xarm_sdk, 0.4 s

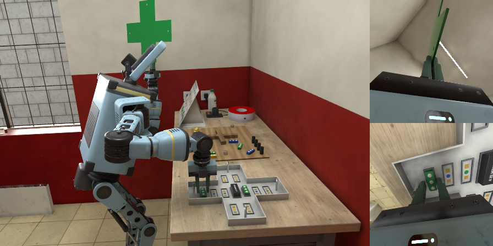R 203 -582 29, 0 -1 -100, 91 -41 1, 28. L 345 343 477, 7 3 100, -87 -49 8, 4. Base. Camera -249 -1416 635, 40 86 -32, 90 -43 -5
right.set_servo_cartesian([202.7, -581.9, 29.4, 179.6, 0.4, 65.8])
right.set_gripper_position(214)
left.set_servo_cartesian([345.1, 342.6, 477.4, 4.4, -0.3, 119.6])
left.set_gripper_position(30)
base.move(0.0, 0.0, 0.0)

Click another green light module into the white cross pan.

right.set_servo_cartesian([215.8, -571.9, 83.3, 179.6, 0.4, 65.3])
left.set_servo_cartesian([344.9, 342.5, 478.5, 4.3, -0.5, 119.6])
left.set_gripper_position(3)
base.move(0.2, 0.1, 0.0)
